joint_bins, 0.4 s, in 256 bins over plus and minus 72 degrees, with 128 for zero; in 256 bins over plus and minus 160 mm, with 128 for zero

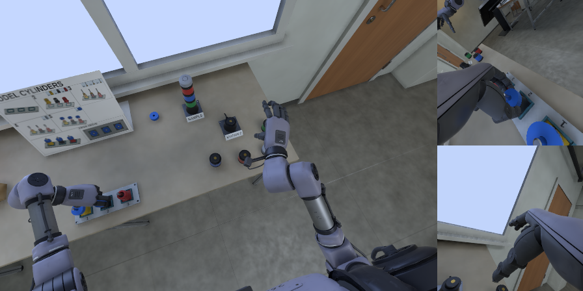R joints -19 14 140 148 50 -125, 456 -265 1124, 72 -13 -68, 57 -46 68, 96, tips 15 -12 123, 26 105 124, 5 106 125, -16 106 122, -40 102 103. L joints 21 29 70 62 -108 -110, 428 413 911, 1 0 -100, 29 96 0, 36, tips 16 -21 124, 23 -72 125, 5 -72 125, -12 -43 56, -28 -40 50. Torso joints 598. Base. Camera 213 -19 1685, 34 -12 -93, -34 -94 0

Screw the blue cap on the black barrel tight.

128 128 128 128 128 128 255 128 128 128 128 128 128 128 128 128 128 128 128 128 128 128 128 128 128 128 128 128 57 128 130 128 128 127 128 128 127 128 128 128 128 128 128 128 128 128 128 128
